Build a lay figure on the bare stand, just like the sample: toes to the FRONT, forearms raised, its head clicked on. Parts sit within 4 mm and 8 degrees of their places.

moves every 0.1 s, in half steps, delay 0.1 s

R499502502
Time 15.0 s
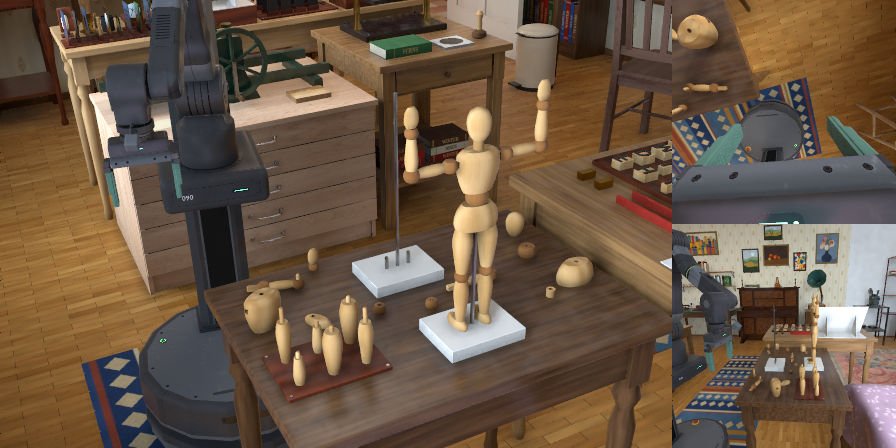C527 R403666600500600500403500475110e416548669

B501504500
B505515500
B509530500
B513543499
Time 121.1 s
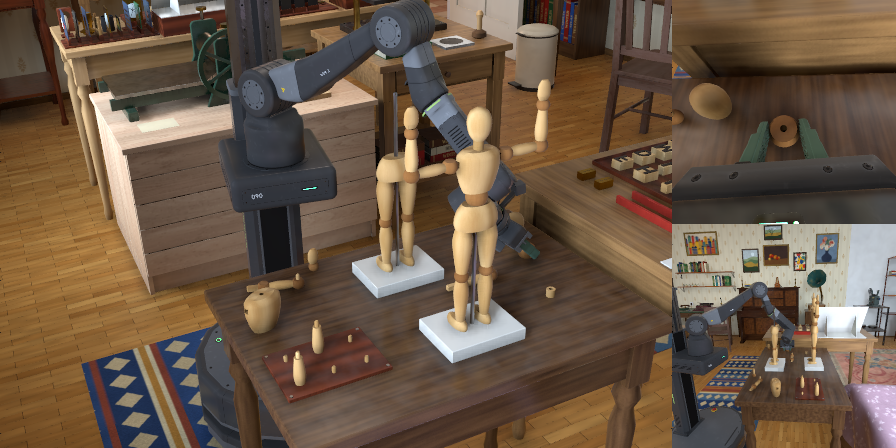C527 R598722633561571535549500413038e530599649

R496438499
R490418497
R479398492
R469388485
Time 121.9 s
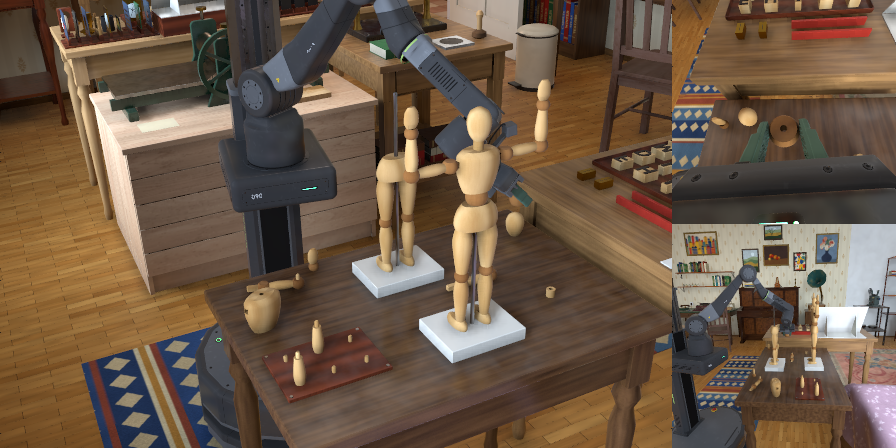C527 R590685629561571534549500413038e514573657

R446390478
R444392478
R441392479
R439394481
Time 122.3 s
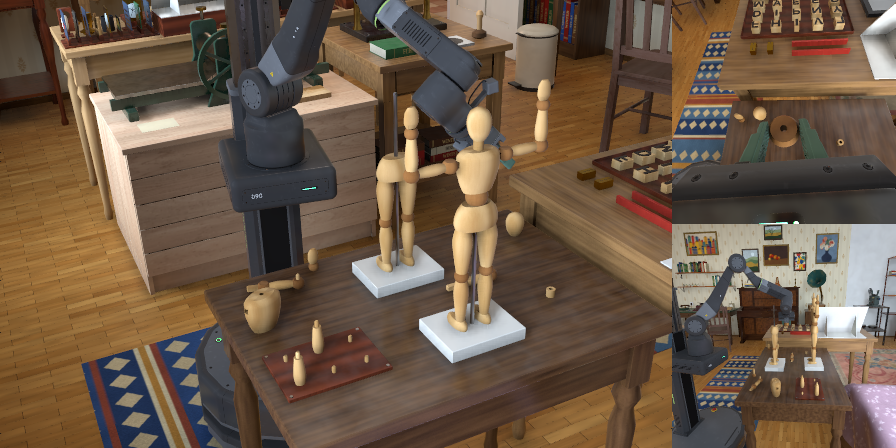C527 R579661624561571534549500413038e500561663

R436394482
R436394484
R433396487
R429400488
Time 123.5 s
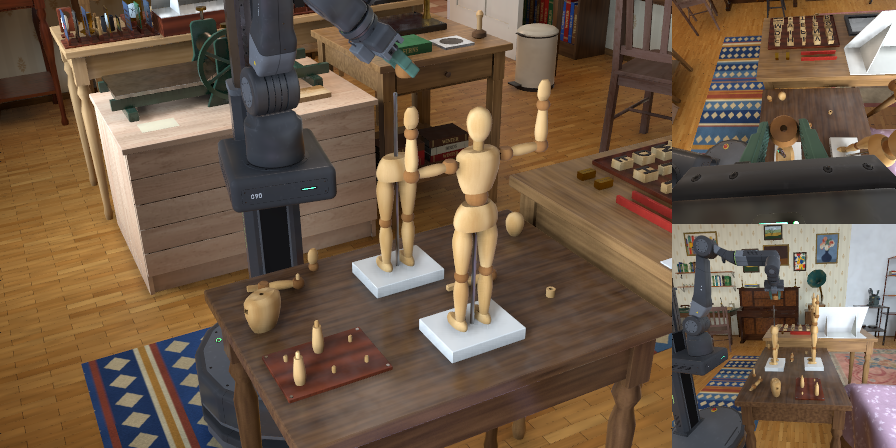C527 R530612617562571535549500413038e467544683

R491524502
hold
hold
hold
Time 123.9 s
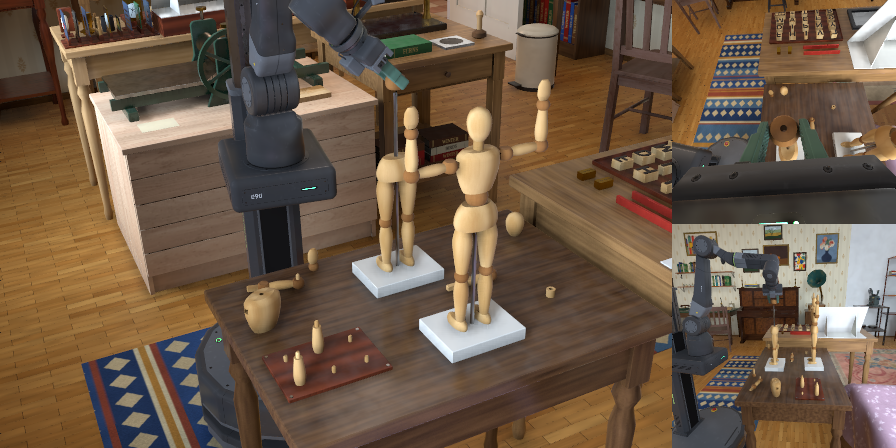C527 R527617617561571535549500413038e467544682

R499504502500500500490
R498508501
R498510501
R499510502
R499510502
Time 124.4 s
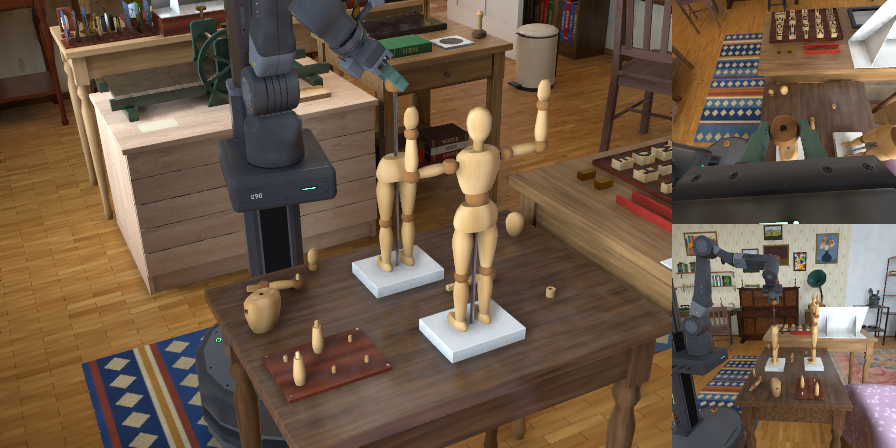C527 R526618617561571535549500413038e467544681

R499510502
R499510502
R499510502
R499512502
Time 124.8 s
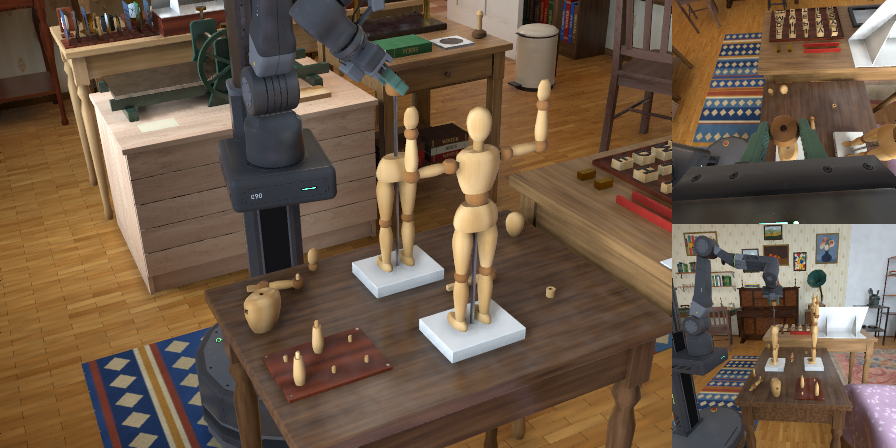C527 R526620617561571535549500413038e467544681

R499512502
R499510502
hold
hold
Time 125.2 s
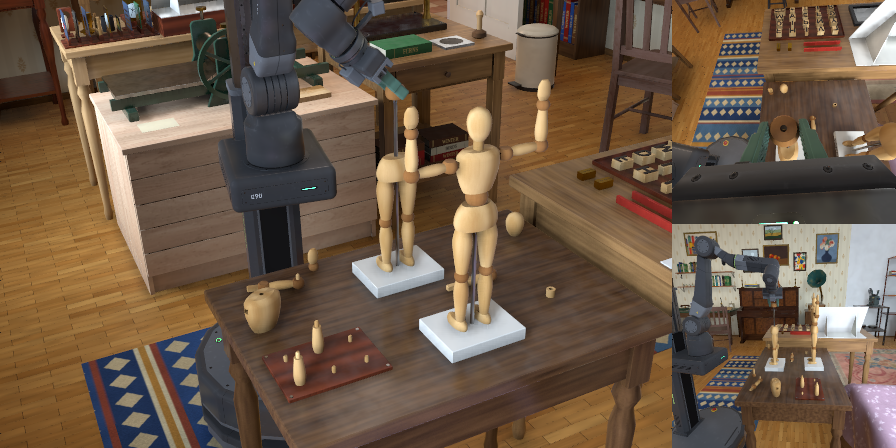C527 R526622617561571535549500413038e468545680

hold
R499516502
R499534502
R499552502499500502500
R499564502
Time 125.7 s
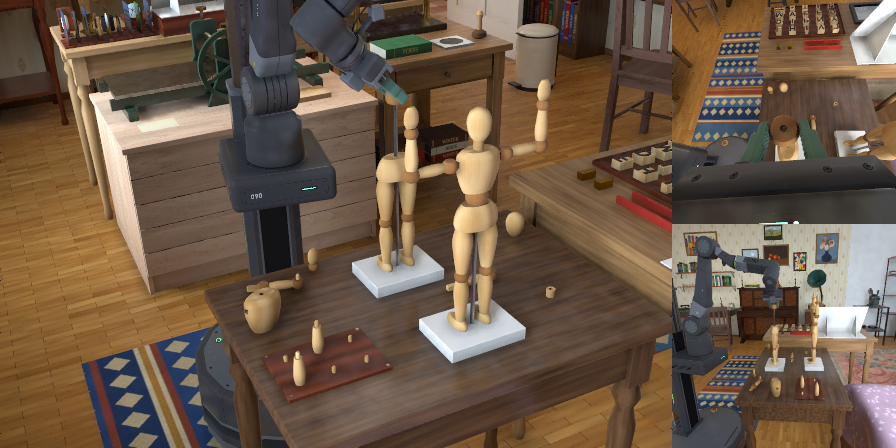C527 R526626617561571535549500413038e468545679

R499568502
R499570502
R498568501
R498566501
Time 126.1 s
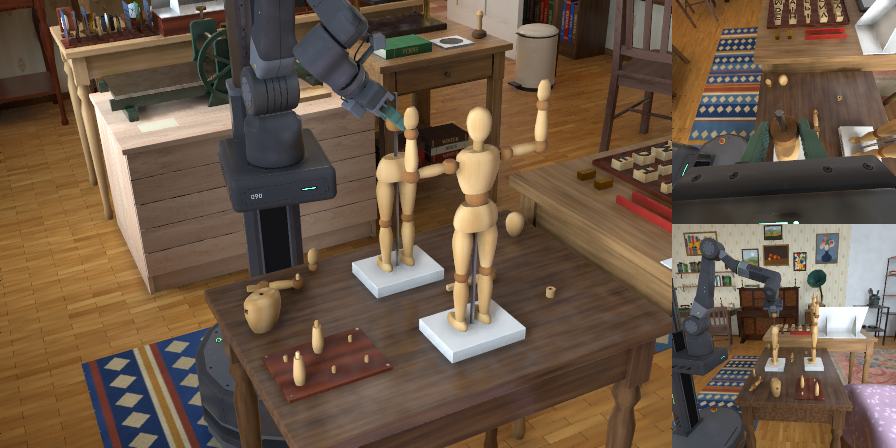C527 R526640617561571535549501413038e471547673

R499552502
R499538502
R499522502
R499512502
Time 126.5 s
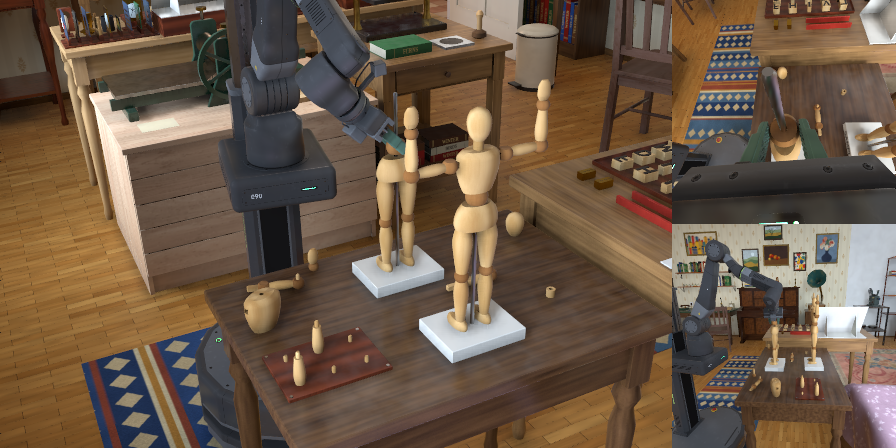C527 R526651617561571535549500413038e473550667

hold
hold
hold
R498502501500500500514
hold
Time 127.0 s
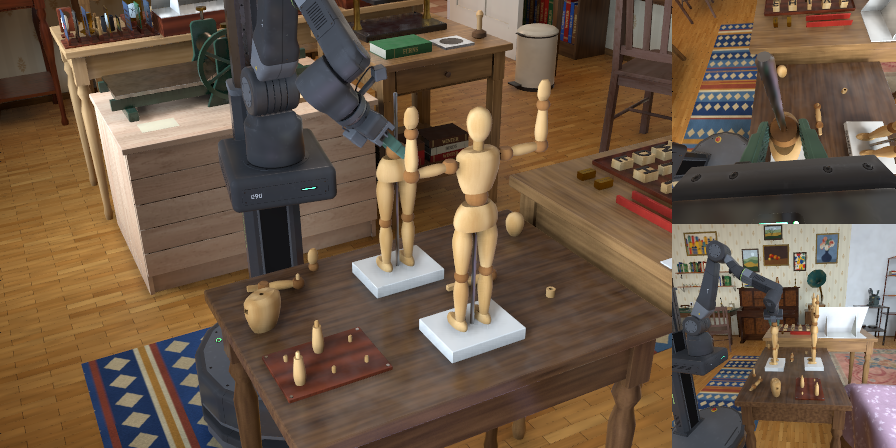C527 R526652617561572535549500413038e474550666

hold
R499500502
R494494498
R483482493
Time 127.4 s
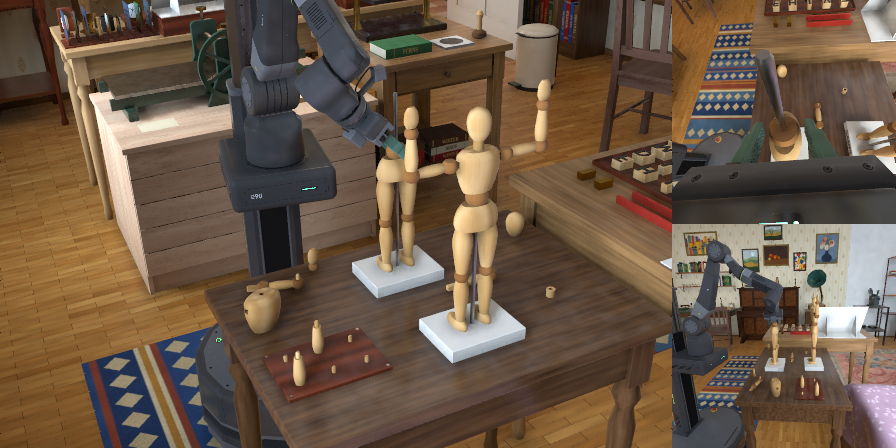C527 R526652617561571535549501413052e474550666

R470474487498500499500
R463472483
R453488476497498503500
R439512466496498507500
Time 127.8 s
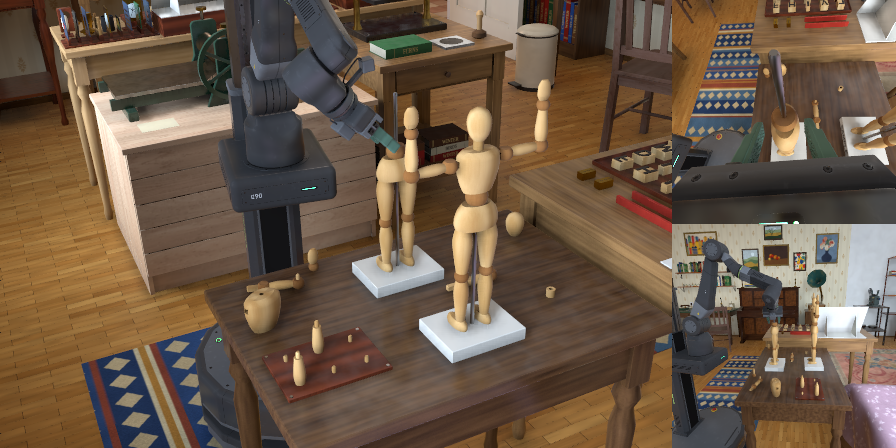C527 R520647613561572534549500413052e471549668

R423532456495496511507
R409548447491494516500
R404558444489492518514
R402562443486492519500
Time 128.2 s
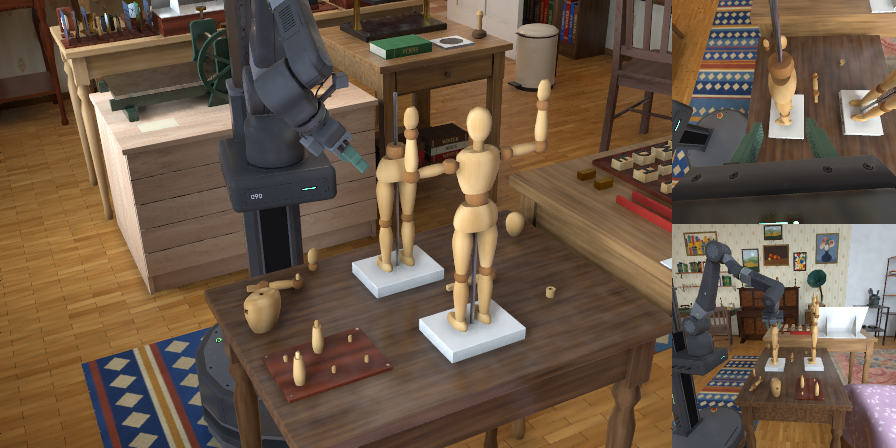C527 R502654603552579532552500415065e468552661

R402566441485492523505
R405570438483492524500
R412576438480490528500
R415582439476486533500
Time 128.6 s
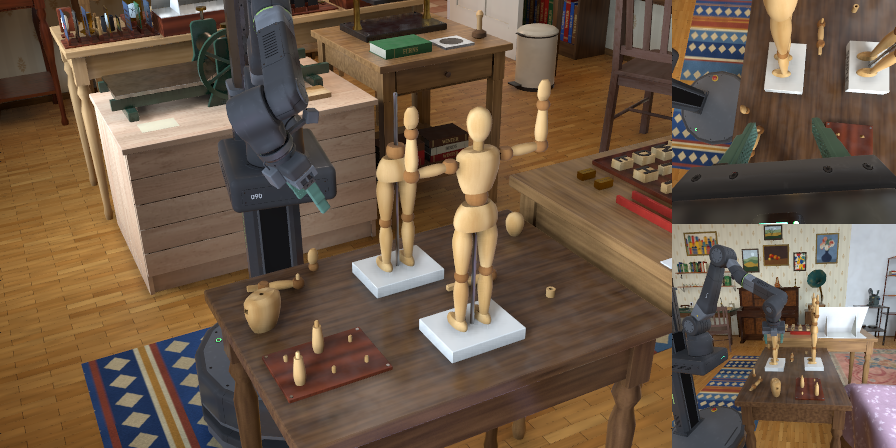C527 R482669590537589526558500418071e464558649

R421588442473486536500
R425594448471486536500
R433594456472486532500
R441588465476488525500
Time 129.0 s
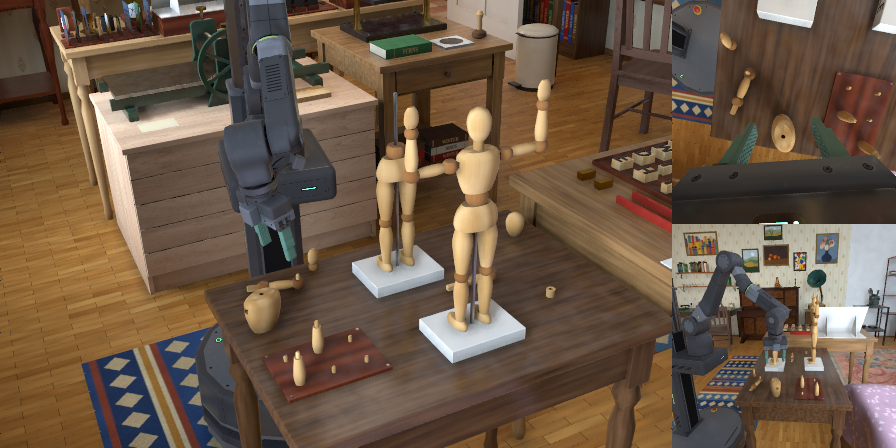C527 R465688578512599511566500425071e465566640

R457572475481492517500
R474554489487496511500
R488534497492498506500
R496516501497498503500
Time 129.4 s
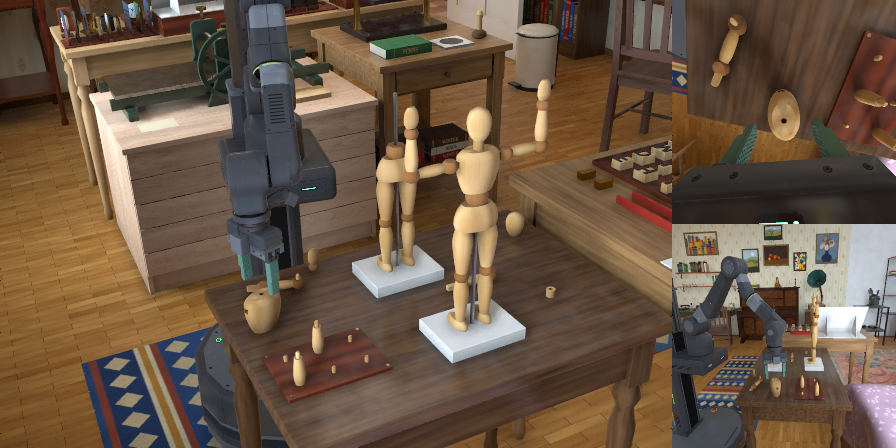C527 R457701573501600501570500428071e465572633

R500504500
hold
hold
R501514502
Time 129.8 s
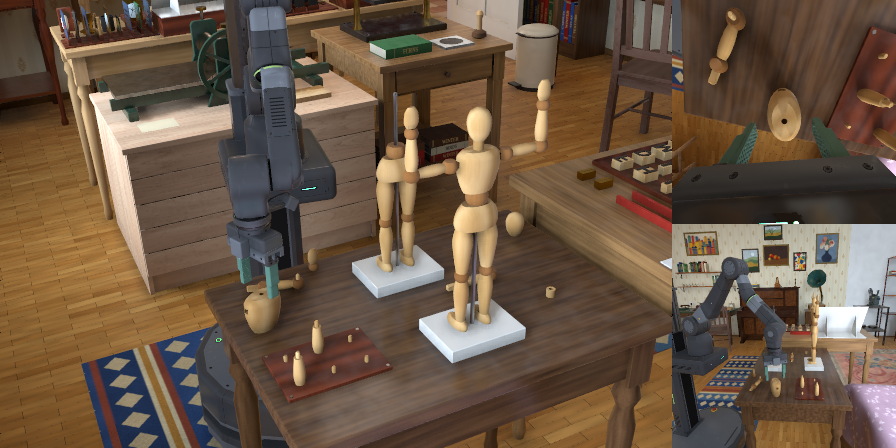C527 R457702573500600500570500429071e465573632

R503528503
R504540501
R502542501
R499538502
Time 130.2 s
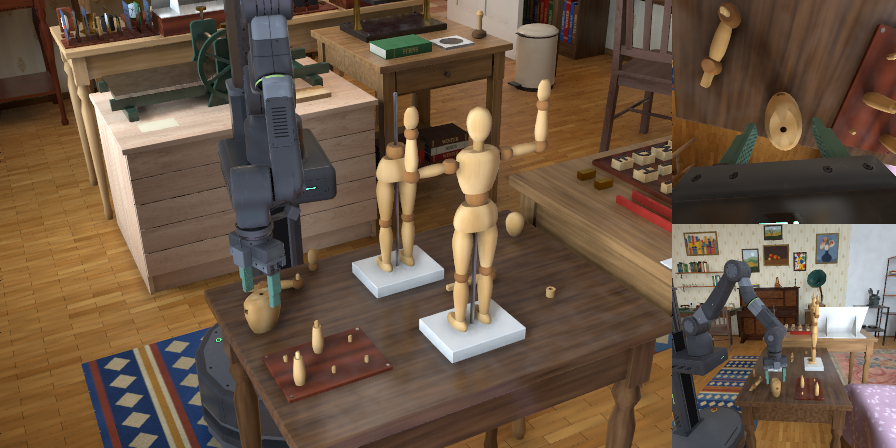C527 R457709573500600500570500429071e466576629

R499528502500500500474
R499516502
hold
hold
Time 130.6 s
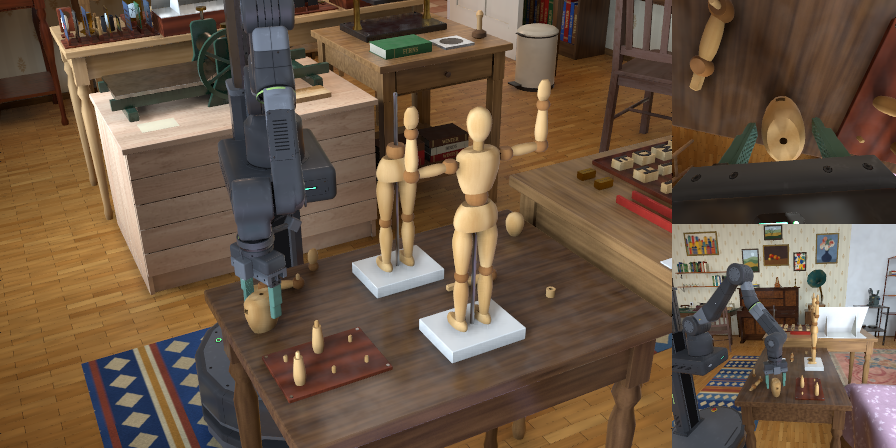C527 R457714573500600500570500429071e466580626

hold
hold
R499498502
R499482502
R501462502
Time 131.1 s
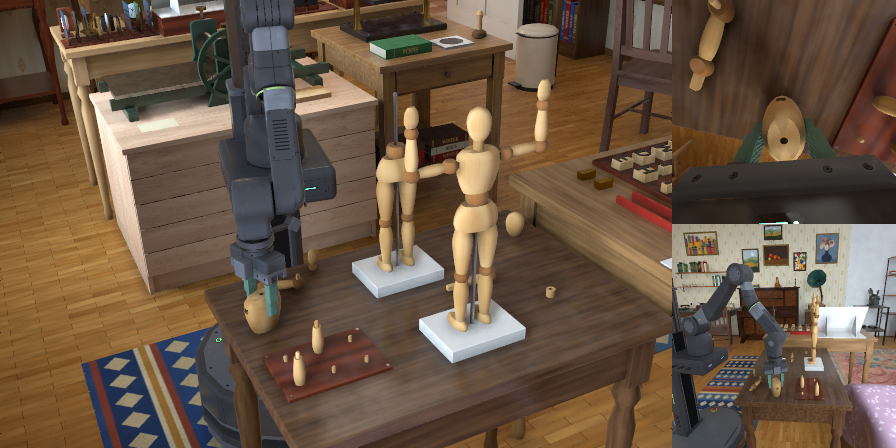C527 R457713573500600500570500429050e466580626

R507436504
R516418509
R531400515500504500500
R542392520
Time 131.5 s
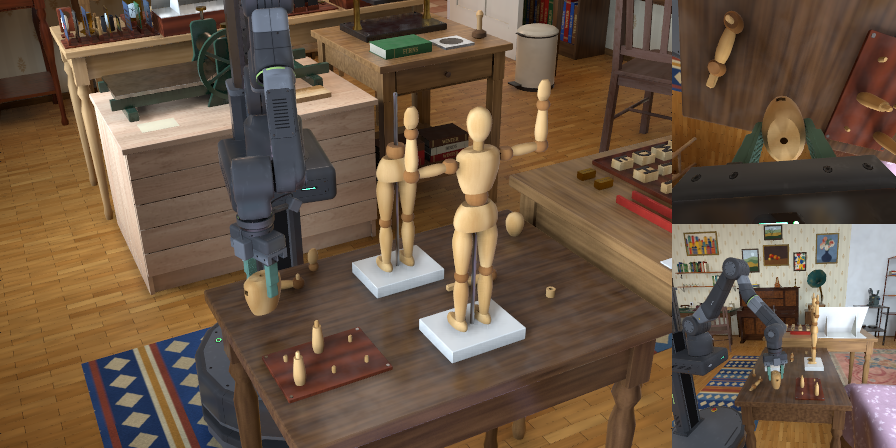C527 R459701574500600500570500429050e466572633

R550388522500506500500
R553390525500506500500
R555392526500506500500
R554392528502506501500
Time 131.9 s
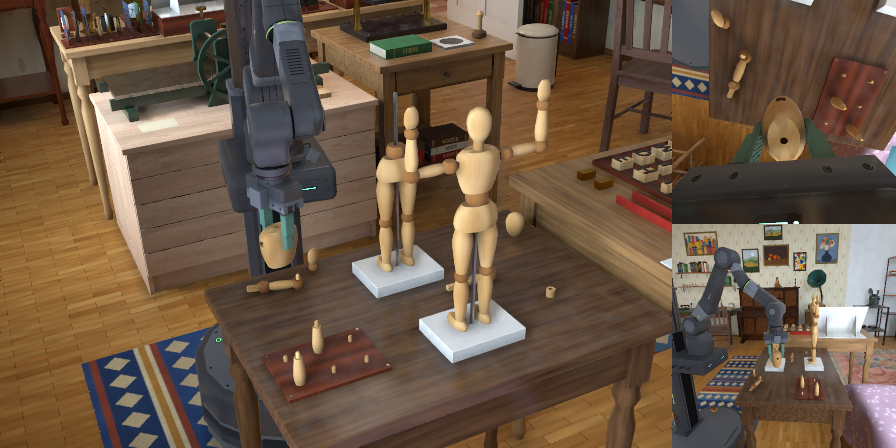C527 R469677578500600499567500426050e469559649

R556392528502506499500
R556392528501506498500
R556394530500506500500
R557394533500506500500
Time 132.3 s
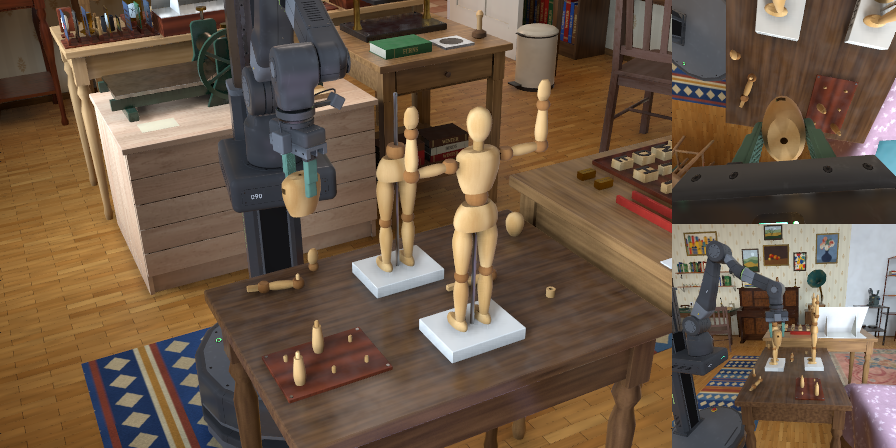C527 R481653584500600500563500423050e471551664

R559396535500508500500
R558396537500508500500
R559398540501508498500
R560400544501508498500
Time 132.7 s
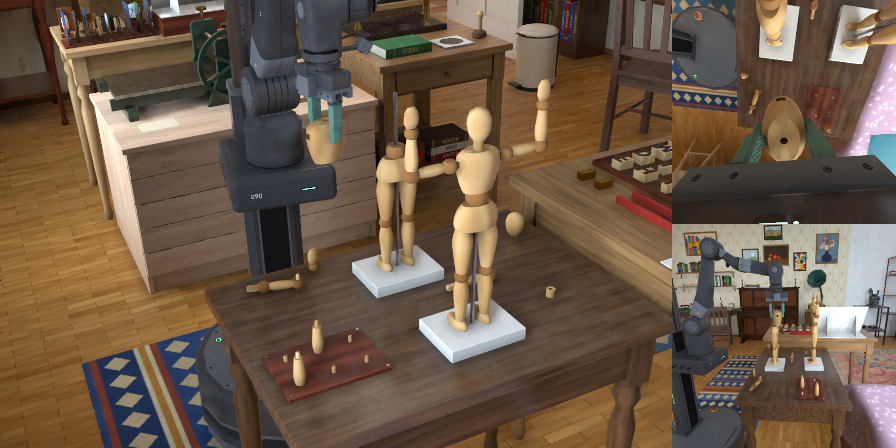C527 R493630591499600499559500419050e471546677

R563404549500508500500
R566412552502510501500
R573428558501514498500
R576450563501514498500
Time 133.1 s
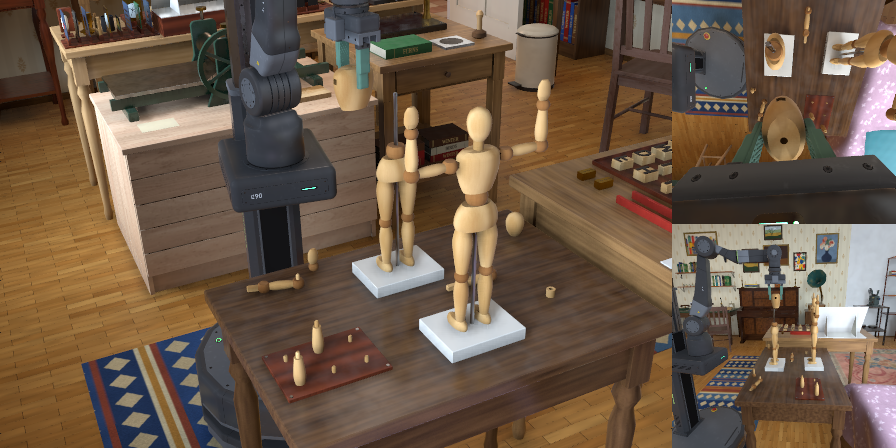C527 R507610601499600500554500416050e471543686

R572484562500514500500
R561516555502514501500
R542532537501510498500
R520530518501506498500
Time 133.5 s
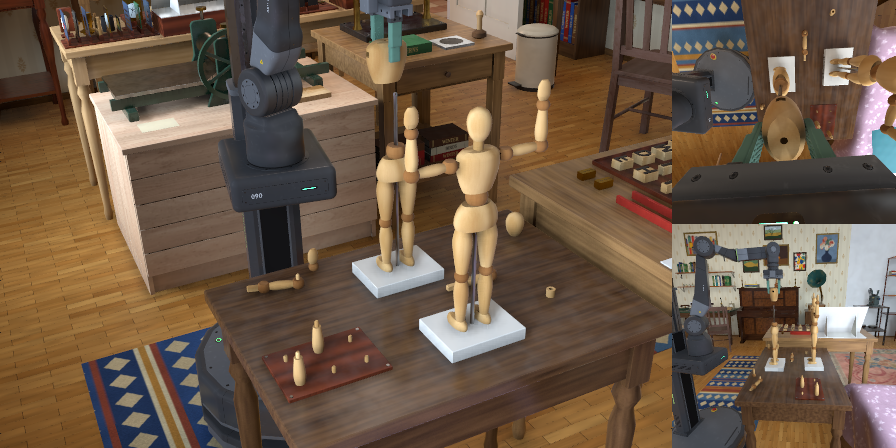C527 R522605614499600500544500410050e472543691

R506520508
hold
hold
hold
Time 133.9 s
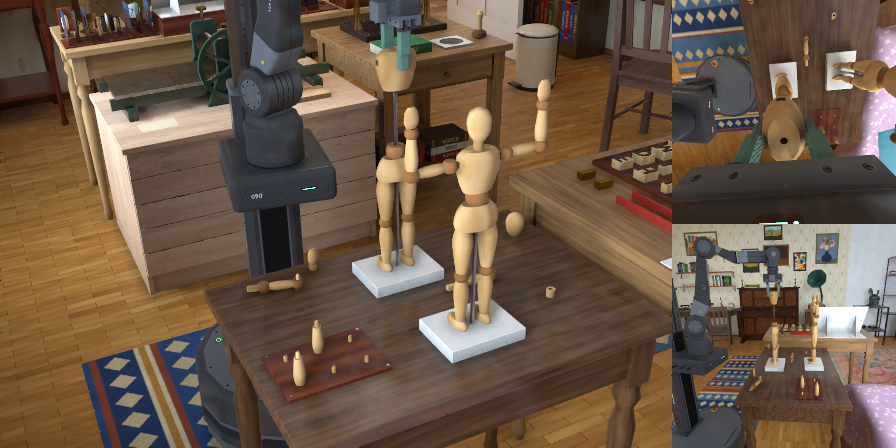C527 R525609616500600500542500409050e473543692

hold
R498500499500500500490
R496504499
R494510500
R496512501
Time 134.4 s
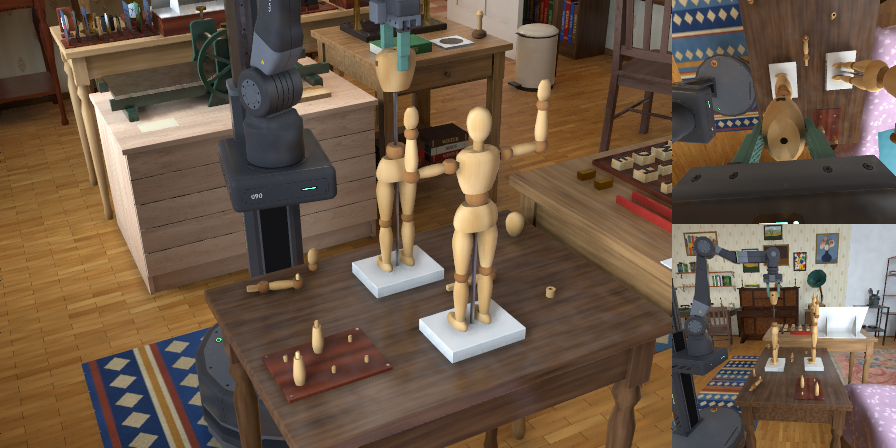C527 R525610616500600500542500409050e473543692

R498512501
R498512501
R498512501
R498512501
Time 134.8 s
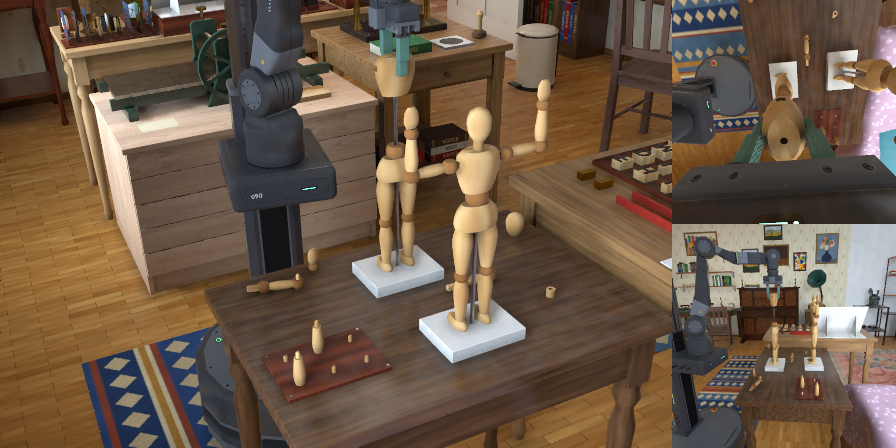C527 R525612616500600500542500409050e473543691

R499510502
R499506502
hold
hold
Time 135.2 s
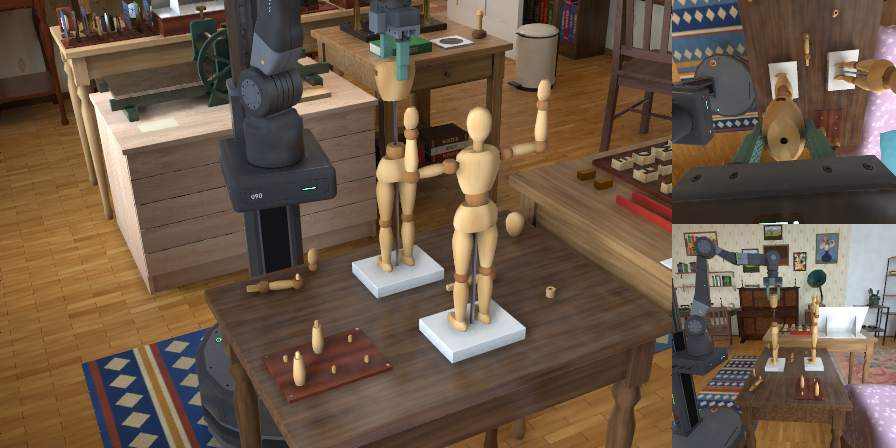C527 R525614616500600500542500409050e473543691

hold
R498518501
R498536501
R498556499
R498566499
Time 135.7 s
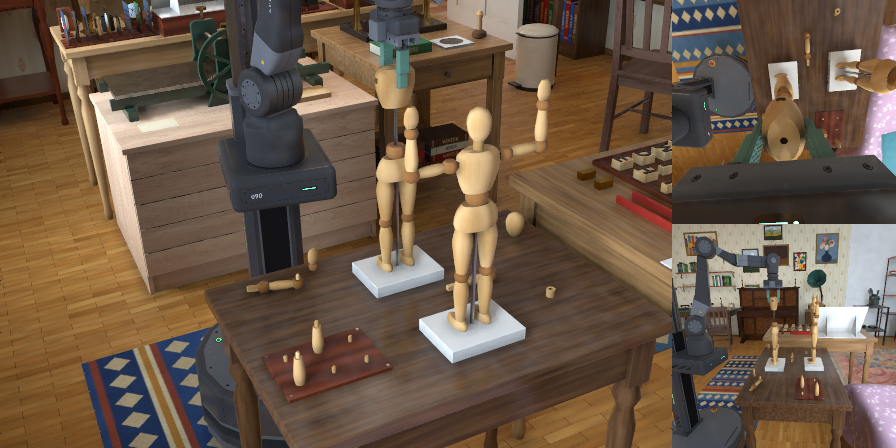C527 R525619616500600500542500409050e474543691

R499570502
R499566502499500498500
R498554499
R498540499
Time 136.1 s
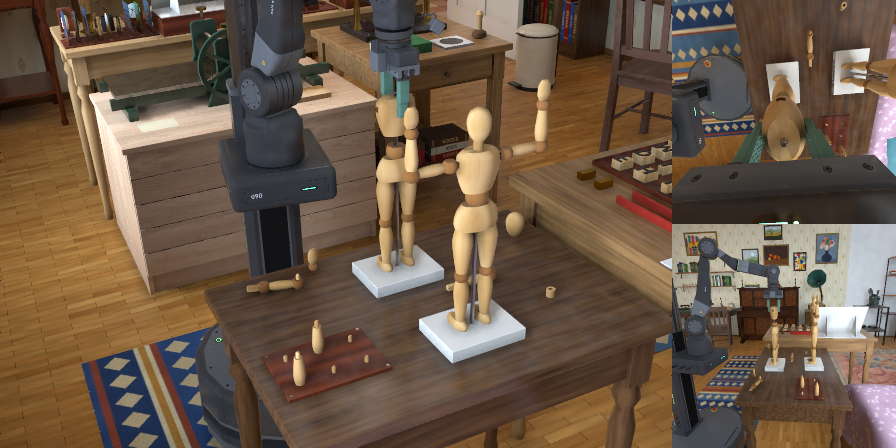C527 R525633616500600500542500409050e476544689

R499524502
R499512502
hold
hold
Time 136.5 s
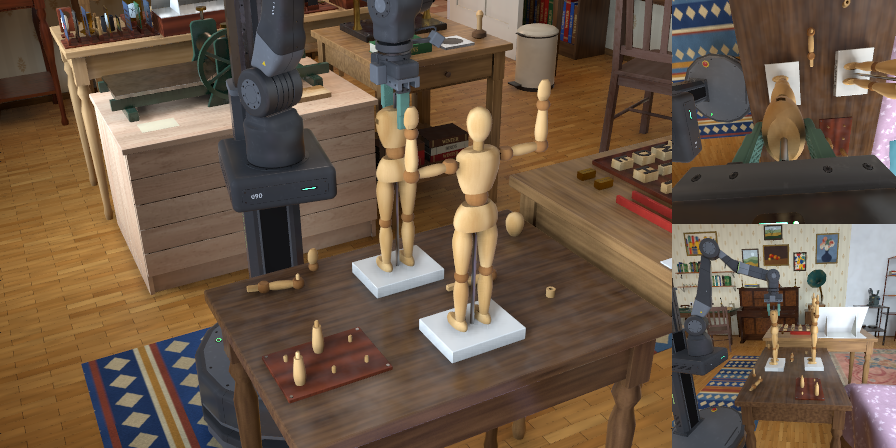C527 R525638616500600500542500409050e477544687

hold
R498502499500500500514
hold
hold
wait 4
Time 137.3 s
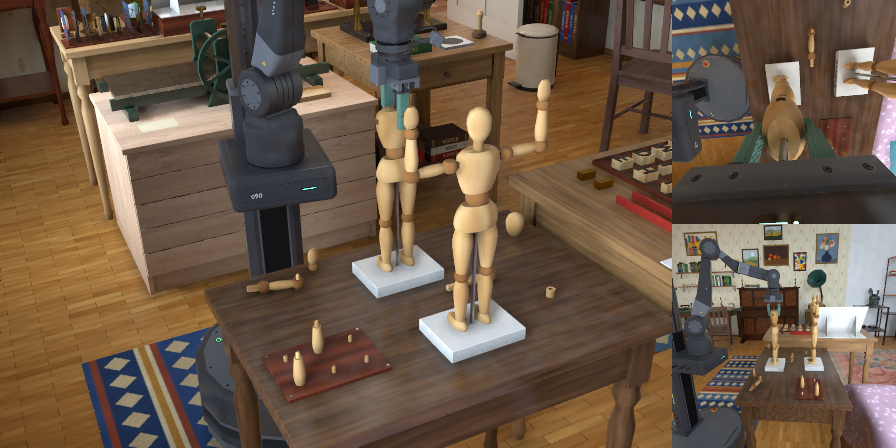C527 R525638616500600500542500409050e477544687

hold
hold
hold
R499490502
R498474501
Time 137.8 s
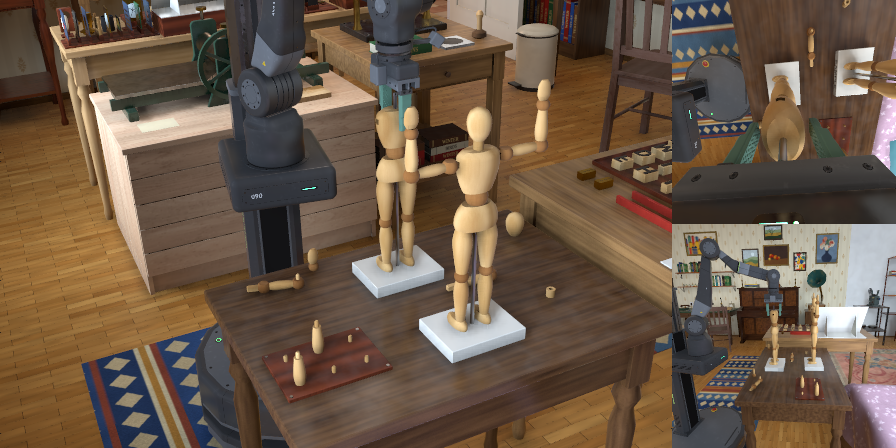C527 R525638616500600500542500409064e477544687

R499458502500502500500
R506450502
R527452499
R557460495500502500500
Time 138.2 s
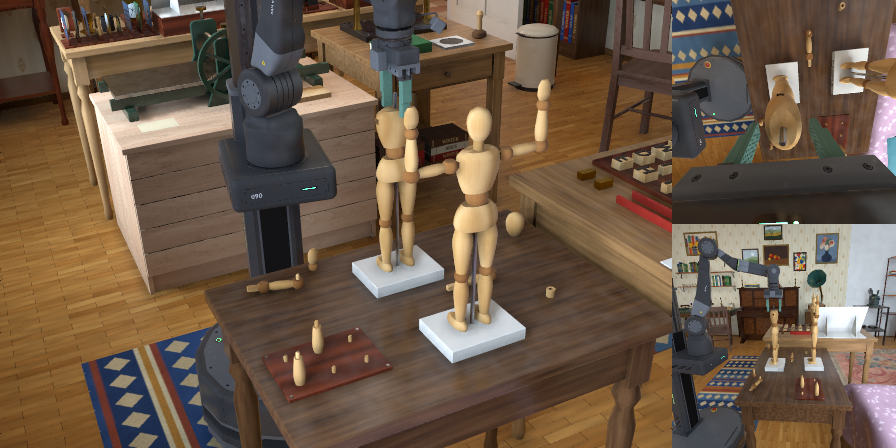C527 R526630616500600500541500409064e476544689

R586476491500506500490
R607494489500506500500
R611520488500506500480
R608546485500506500500
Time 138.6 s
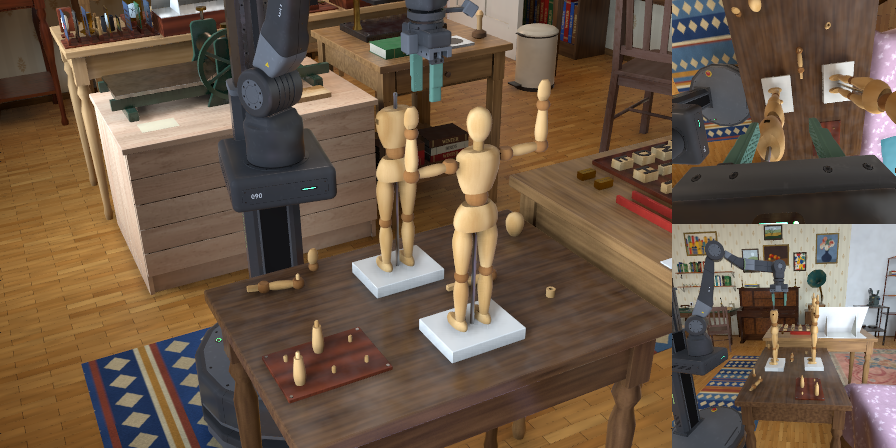C527 R543624614500600500538500408064e485547684

R596568483501506498484
R586586483501506498500
R576596482
R570600480499504498500
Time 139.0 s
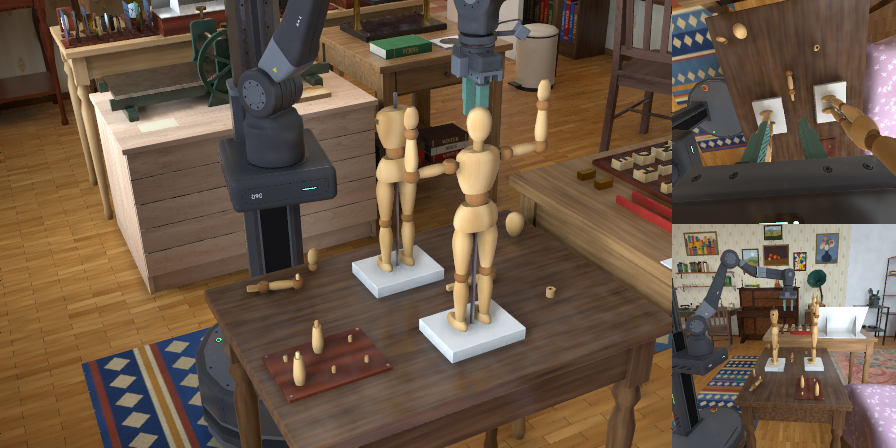C527 R565637610499600500534501406038e503557675

R564604479499504498500
R558606479498504499500
R555608476500504500500
R553610475501504498500
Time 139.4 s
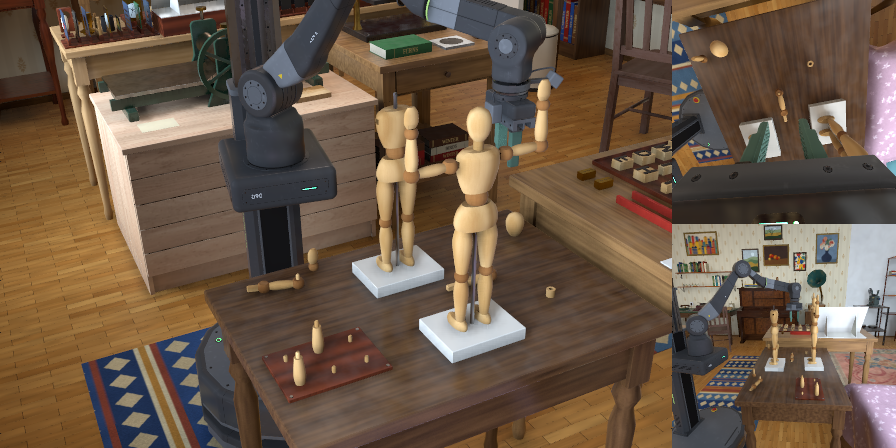C527 R579659606499600500531500405038e518570667

R549610472499504498500
R546610469499504498500
R543610466499504498500
R541610466498504499500
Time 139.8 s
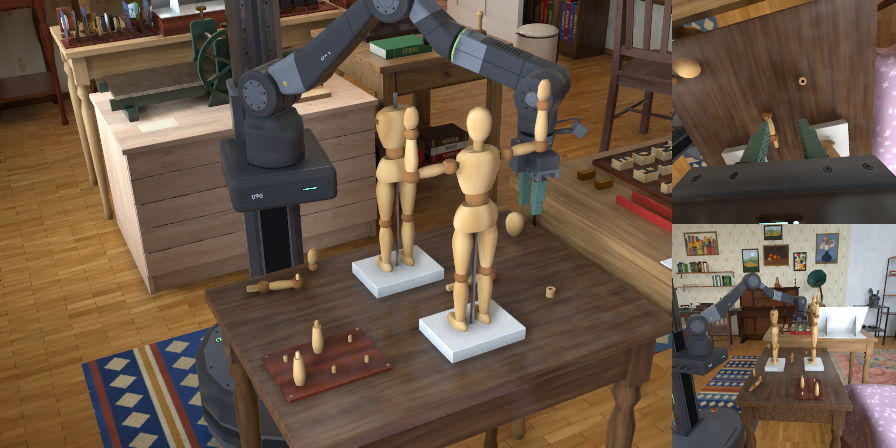C527 R591682600499600500528501404038e530588660

R536604469498504499500
R528596473501504498500
R517578478501504498500
R508556486
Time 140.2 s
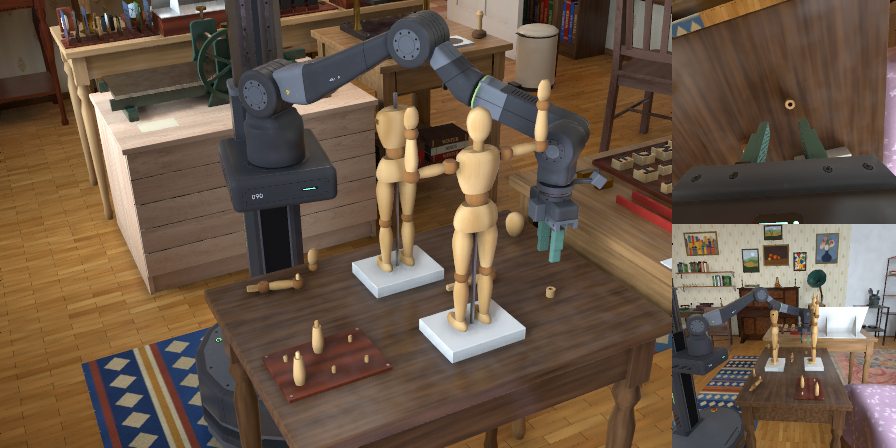C527 R599705593499600501526501403038e539610653

R502532494
R498514499
R498504501
hold
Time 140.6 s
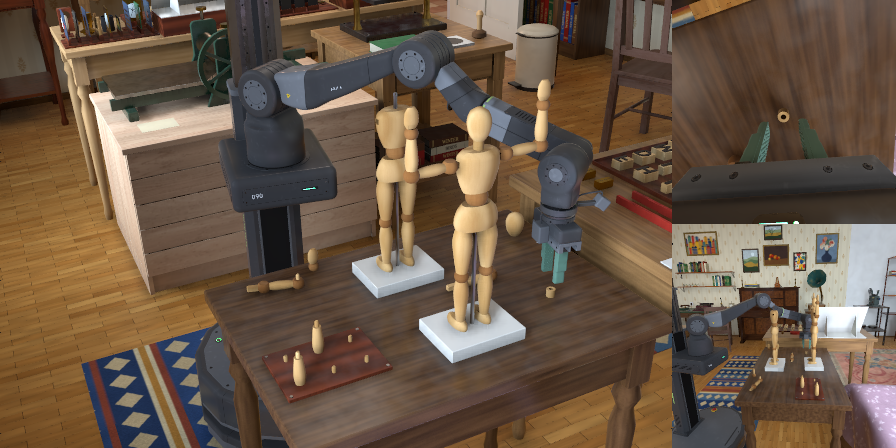C527 R601713591500600501525501403038e541617651

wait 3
R498498501
R496498501
hold
R498500501
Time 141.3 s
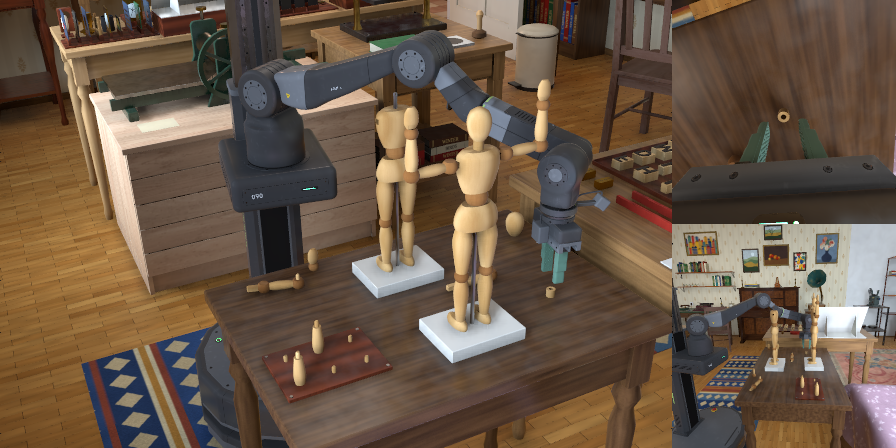C527 R600713591500600500525500403038e541617651

hold
R499502502
R499514502
R498528501498500499500
R498536501
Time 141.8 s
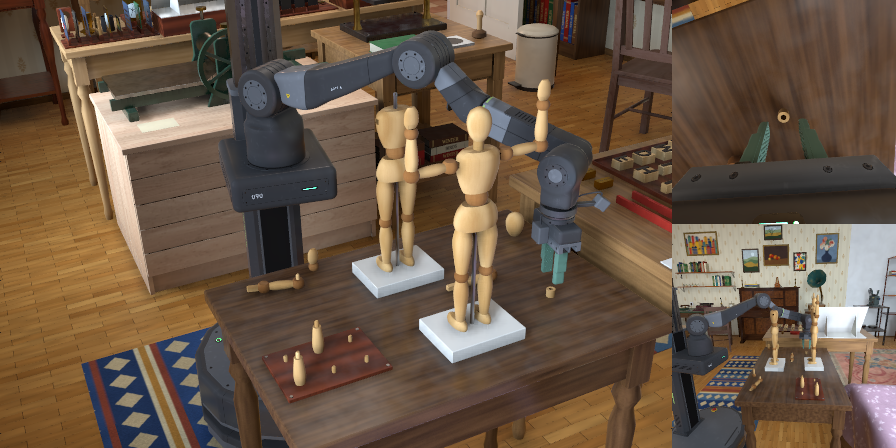C527 R601714591500600500525500403038e541618651

R499536502
R498532501
R498526501
R498516501
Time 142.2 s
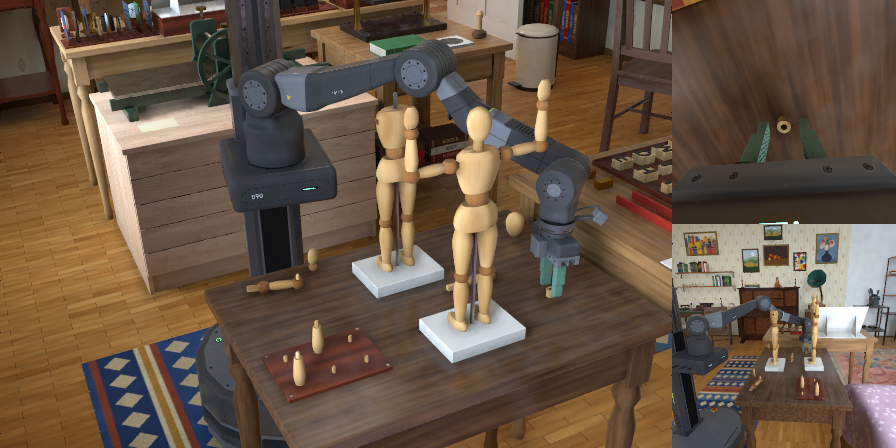C527 R601722591500600500525500403038e542622651

R498508501500500500474
R498504501
hold
hold
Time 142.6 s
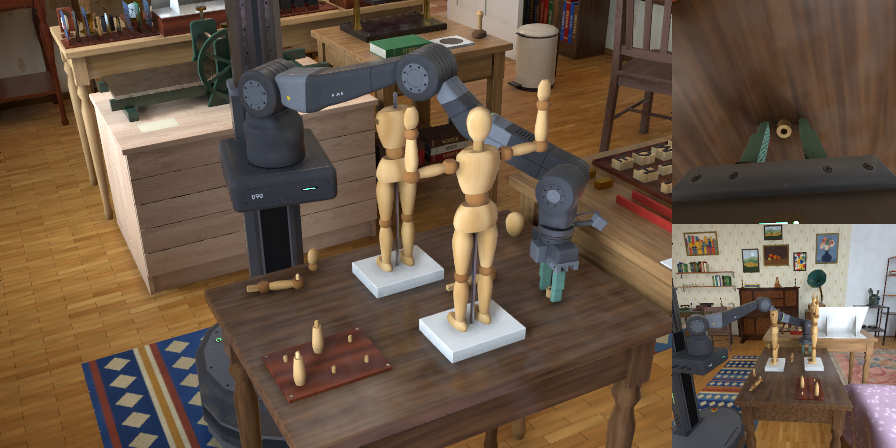C527 R601724591500600500525500403038e543624650

hold
hold
R498496501
R498482501
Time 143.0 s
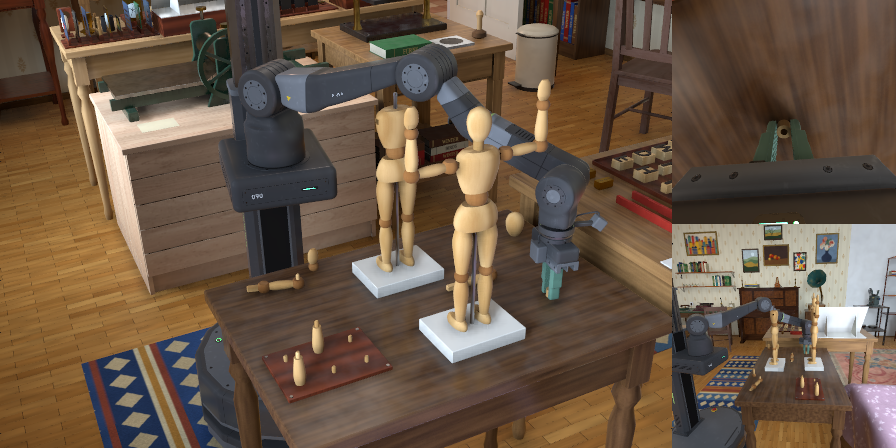C527 R600724591500600500525500403017e543624650

R498462501
R490442507
R482426514
R468410524
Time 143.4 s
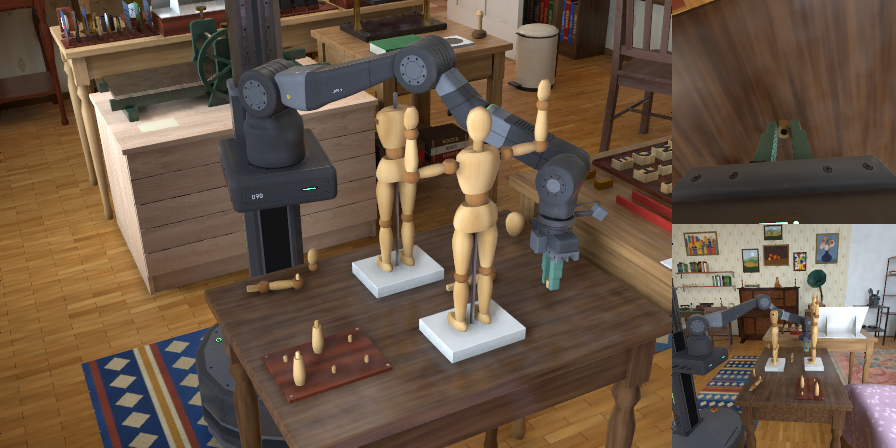C527 R600717592500600500525500403017e541618651

R456400529
R449394533
R447394533
R445394532
